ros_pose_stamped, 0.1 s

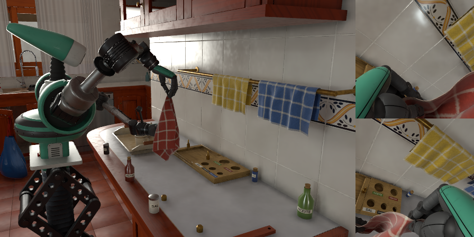R 451 -139 389, 5 -2 -100, 94 -34 5, 0, tips 13 50 123, 23 53 126, 3 53 126, -12 47 121, -28 49 109. L 489 -91 198, 13 -99 -8, -99 -13 -1, 0, tips 15 -43 125, 22 -54 127, 3 -45 125, -13 -47 121, -28 -49 109. Base. Camera -86 -1313 591, 43 87 -23, 90 -45 -1
right_pose: {position: {x: 0.4514, y: -0.1385, z: 0.3887}, orientation: {x: 0.819, y: 0.574, z: 0.014, w: 0.023}}
right_gripper: {position: 0.0000}
right_thumb: {thumb_x: 0.0133, thumb_y: 0.0499, thumb_z: 0.1227}
right_index: {index_x: 0.0227, index_y: 0.0529, index_z: 0.1264}
right_middle: {middle_x: 0.0032, middle_y: 0.0531, middle_z: 0.1264}
right_ring: {ring_x: -0.0124, ring_y: 0.0469, ring_z: 0.1212}
right_little: {little_x: -0.0279, little_y: 0.0492, little_z: 0.1087}
left_pose: {position: {x: 0.4889, y: -0.0911, z: 0.1981}, orientation: {x: 0.550, y: -0.485, z: 0.515, w: 0.444}}
left_gripper: {position: 0.0000}
left_thumb: {thumb_x: 0.0153, thumb_y: -0.0427, thumb_z: 0.1253}
left_index: {index_x: 0.0217, index_y: -0.0541, index_z: 0.1266}
left_middle: {middle_x: 0.0026, middle_y: -0.0453, middle_z: 0.1251}
left_ring: {ring_x: -0.0127, ring_y: -0.0467, ring_z: 0.1212}
left_little: {little_x: -0.0278, little_y: -0.0489, little_z: 0.1092}
base: {forward: 0.0000, left: 0.0000, turn_left: 0.000}

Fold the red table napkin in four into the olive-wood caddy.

right_pose: {position: {x: 0.4514, y: -0.1413, z: 0.3884}, orientation: {x: 0.805, y: 0.592, z: 0.014, w: 0.023}}
right_thumb: {thumb_x: 0.0208, thumb_y: 0.0831, thumb_z: 0.1022}
right_index: {index_x: 0.0183, index_y: 0.0282, index_z: 0.1143}
right_middle: {middle_x: 0.0049, middle_y: 0.0397, middle_z: 0.1192}
right_ring: {ring_x: -0.0123, ring_y: 0.0472, ring_z: 0.1216}
right_little: {little_x: -0.0278, little_y: 0.0491, little_z: 0.1087}
left_pose: {position: {x: 0.4888, y: -0.0784, z: 0.2034}, orientation: {x: 0.522, y: -0.519, z: 0.483, w: 0.475}}
left_thumb: {thumb_x: 0.0203, thumb_y: -0.0834, thumb_z: 0.1021}
left_index: {index_x: 0.0183, index_y: -0.0294, index_z: 0.1148}
left_middle: {middle_x: 0.0058, middle_y: -0.0357, middle_z: 0.1192}
left_ring: {ring_x: -0.0127, ring_y: -0.0466, ring_z: 0.1212}
left_little: {little_x: -0.0277, little_y: -0.0489, little_z: 0.1092}
base: {forward: -0.0001, left: -0.0001, turn_left: 0.000}
